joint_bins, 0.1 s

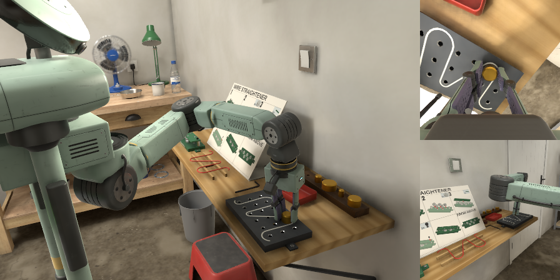R joints -27 101 81 118 84 95 75, 611 -223 44, 14 3 -99, 24 -97 0, 28. Torso joints 569. Base. Camera 32 -711 536, 54 77 -35, 80 -60 -6

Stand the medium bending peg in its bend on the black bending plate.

128 128 128 128 128 128 128 91 128 128 128 128
